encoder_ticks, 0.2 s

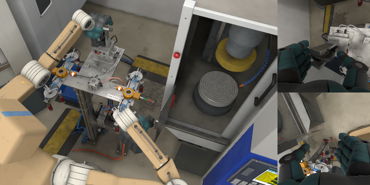R joints 21 81 142 77 -108 -101, 384 -382 136, 26 -20 -95, -87 38 -31, 99, tips 0 -64 180, 43 61 184, 14 61 184, -14 61 184, -43 61 184. L joints 91 4 35 7 -83 26, 850 18 237, 57 -4 -82, -82 -9 -57, 96, tips 0 62 180, 43 -60 183, 14 -60 183, -14 -60 183, -43 -60 183. Torso joints 368. Camera -138 -498 1350, 52 14 -84, 32 -95 4
2286,2967,3668,2929,819,903,99,0,-64,180,43,61,184,14,61,184,-14,61,184,-43,61,184,3084,2090,2445,2125,1108,2343,96,0,62,180,43,-60,183,14,-60,183,-14,-60,183,-43,-60,183,368

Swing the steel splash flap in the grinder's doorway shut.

2286,2966,3668,2928,819,903,99,0,-65,180,43,61,184,14,61,184,-14,61,184,-43,61,184,3085,2090,2445,2126,1108,2343,100,0,64,180,43,-61,183,14,-62,183,-14,-61,183,-43,-61,183,368
